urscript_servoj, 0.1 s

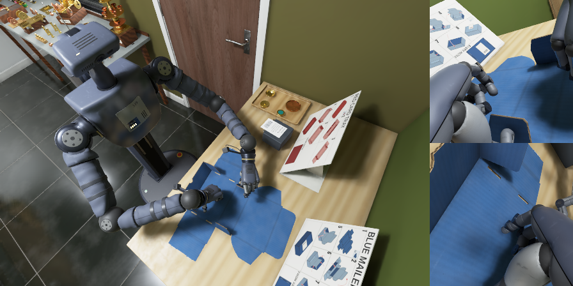R joints 50 25 -59 89 68 -71 -46, 527 -40 23, 16 -11 -98, -3 99 -11, 67, tips 15 -13 123, 16 95 127, 6 44 74, -10 40 66, -21 39 60. L joints 38 26 -37 81 75 -46 -26, 624 68 58, 13 -42 -90, -65 65 -39, 31, tips 16 -15 107, 16 -78 107, 6 -44 75, -10 -40 66, -22 -39 60. Torso joints 660. Base. Camera 778 -204 969, -39 37 -84, 79 61 -9
servoj([0.8692, 0.4425, -1.0252, 1.5601, 1.1933, -1.2368, -0.7953]) # right
rq_move(77) # right
set_thumb([0.015, -0.013, 0.123]) # right
set_index([0.016, 0.095, 0.127]) # right
set_middle([0.006, 0.044, 0.074]) # right
set_ring([-0.010, 0.040, 0.066]) # right
set_little([-0.021, 0.039, 0.060]) # right
servoj([0.6606, 0.4611, -0.6513, 1.4152, 1.3104, -0.8104, -0.4532]) # left
rq_move(173) # left
set_thumb([0.016, -0.015, 0.107]) # left
set_index([0.016, -0.078, 0.107]) # left
set_middle([0.006, -0.044, 0.075]) # left
set_ring([-0.010, -0.040, 0.066]) # left
set_little([-0.022, -0.039, 0.060]) # left
set_torso([0.660])
set_base([0.000, 0.000, 0.0000])

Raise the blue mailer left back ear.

servoj([0.8744, 0.4221, -1.0602, 1.5236, 1.1609, -1.2591, -0.7905]) # right
rq_move(78) # right
set_thumb([0.016, -0.013, 0.123]) # right
set_index([0.021, 0.094, 0.127]) # right
set_ring([-0.010, 0.041, 0.066]) # right
set_little([-0.020, 0.039, 0.059]) # right
servoj([0.7369, 0.4162, -0.7510, 1.3864, 1.1158, -0.8719, -0.3164]) # left
rq_move(172) # left
set_middle([0.006, -0.044, 0.074]) # left
set_little([-0.021, -0.039, 0.060]) # left
set_torso([0.659])
set_base([0.000, 0.000, -0.0004])
